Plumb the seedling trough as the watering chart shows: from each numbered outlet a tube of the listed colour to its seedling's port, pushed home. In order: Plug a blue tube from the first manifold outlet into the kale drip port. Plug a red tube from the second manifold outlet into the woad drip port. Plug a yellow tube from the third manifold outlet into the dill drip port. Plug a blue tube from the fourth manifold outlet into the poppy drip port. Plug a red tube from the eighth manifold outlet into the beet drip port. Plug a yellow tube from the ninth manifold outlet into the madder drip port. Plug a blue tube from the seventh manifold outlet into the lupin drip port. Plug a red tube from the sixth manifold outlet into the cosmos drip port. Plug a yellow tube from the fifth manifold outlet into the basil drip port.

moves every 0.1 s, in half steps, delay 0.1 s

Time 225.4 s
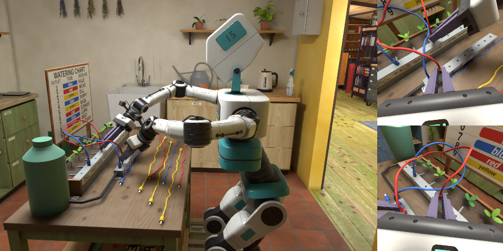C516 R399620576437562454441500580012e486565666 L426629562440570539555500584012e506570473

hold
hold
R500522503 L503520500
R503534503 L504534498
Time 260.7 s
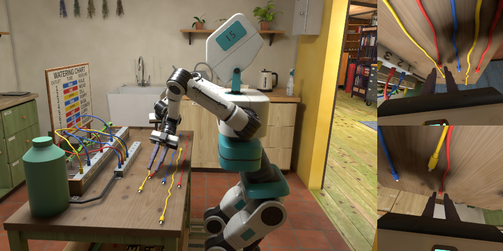C516 R454639706489570570401500485024e510558706 L461637547468570435594517472024e491538536

R498518506 L497518495500502500500e492512494
L497508497
hold
hold
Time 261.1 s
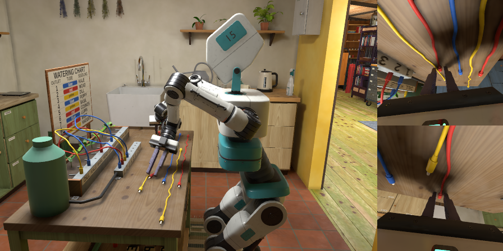C516 R454642707489571569401500484024e510562707 L460641546467570436594517470024e488542535

R502504501500500500476 L502500501500502500476
hold
hold
R499504502
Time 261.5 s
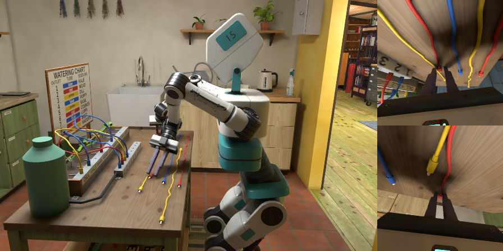C516 R454642707489571570401500484013e510562707 L460641546467570436594517470024e488542535

hold
hold
hold
L504500498
L510500498
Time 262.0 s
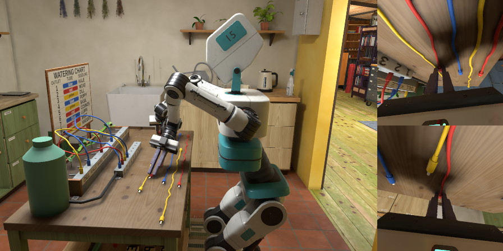C516 R454642707489571570401500484012e510562707 L460641546467570436594517470013e489542535

L513500497
L511500496500498500512
L507500498
hold
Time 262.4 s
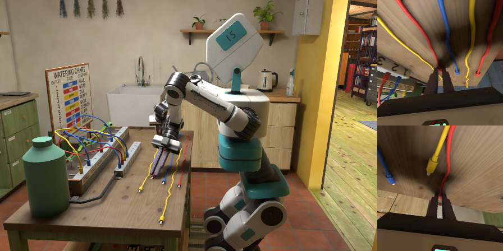C516 R454642707489571570401500484012e510562707 L463641545467570436594517470013e489542534

hold
L500500500501500498500
L500502500502500491500
L500504503503502484500
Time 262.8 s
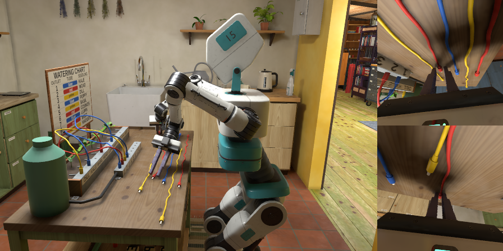C516 R454642707489571570401500484012e510562707 L463641545468570437594516470025e489542534

L499504504504502480500
L500504503503500477500
L499506502501500483500
L499508502500500490500
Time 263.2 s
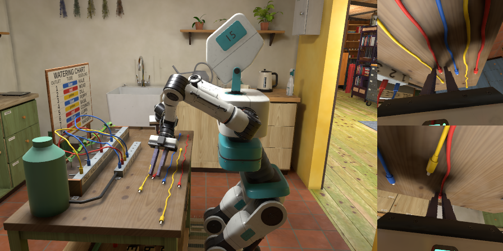C516 R454642707489571570401500484012e510562707 L463642545479576438595503470025e488543530

hold
hold
hold
L502504501500502500475
hold
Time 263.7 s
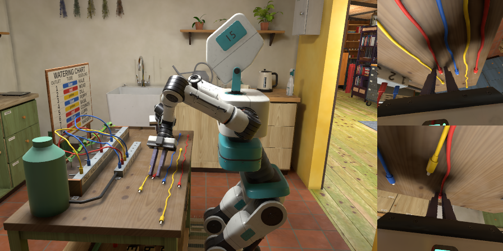C516 R454642707489571570401500484012e510562707 L463642546481576438595500470025e487544529

L500504500503500500500
hold
hold
hold
